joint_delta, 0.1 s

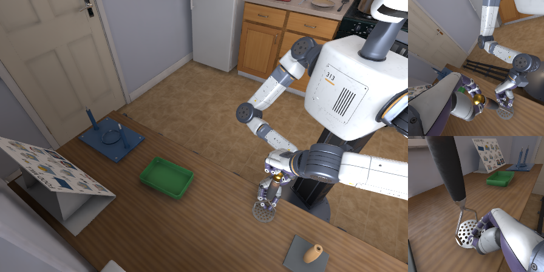R joints 37 9 -93 105 -17 -93 145, 421 112 14, 42 54 -73, 79 -61 0, 0, tips 20 36 123, 17 54 122, 6 44 72, -10 41 64, -22 39 58. L joints 122 49 -123 114 134 -48 -49, 442 121 257, 0 1 -100, 4 100 1, 18, tips 16 -30 124, 24 -63 125, 7 -63 125, -10 -42 56, -22 -41 51. Torso joints 672. Base. Camera 829 372 854, -31 -61 -73, -89 45 0

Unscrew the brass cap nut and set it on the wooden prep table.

R498500498487505506501509t496494502i498509503m500500499r500500499l500500500 L597497394570404639748485t502474490i498513495m498514493r500499499l500499500 B500500500
